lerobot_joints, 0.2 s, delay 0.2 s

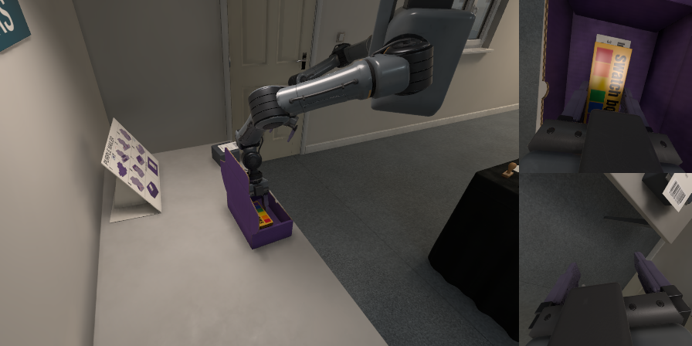R joints 58 57 -87 109 -55 -38 41, 459 -273 142, 34 -1 -94, 94 -3 34, 94. L joints 74 20 -123 76 -67 -2 -78, 411 228 47, -21 23 -95, 73 69 0, 55. Torso joints 550. Base. Camera 158 1007 760, 25 -80 -55, -95 -31 2
{"right_j1.pos": 57.9, "right_j2.pos": 56.6, "right_j3.pos": -87.4, "right_j4.pos": 108.8, "right_j5.pos": -55.2, "right_j6.pos": -38.4, "right_j7.pos": 40.9, "right_grip.pos": 100, "left_j1.pos": 74.1, "left_j2.pos": 20.2, "left_j3.pos": -123.2, "left_j4.pos": 75.7, "left_j5.pos": -67.1, "left_j6.pos": -2.0, "left_j7.pos": -77.5, "left_grip.pos": 59, "t1.pos": 549.7, "forward.pos": 0.0, "left.pos": 0.0, "turn_left.pos": 0.0}

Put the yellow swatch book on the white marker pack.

{"right_j1.pos": 57.9, "right_j2.pos": 56.6, "right_j3.pos": -87.4, "right_j4.pos": 108.8, "right_j5.pos": -55.2, "right_j6.pos": -38.4, "right_j7.pos": 40.8, "right_grip.pos": 100, "left_j1.pos": 73.3, "left_j2.pos": 19.6, "left_j3.pos": -123.4, "left_j4.pos": 74.2, "left_j5.pos": -66.5, "left_j6.pos": -1.8, "left_j7.pos": -78.1, "left_grip.pos": 77, "t1.pos": 549.7, "forward.pos": 0.0, "left.pos": 0.0, "turn_left.pos": 0.0}
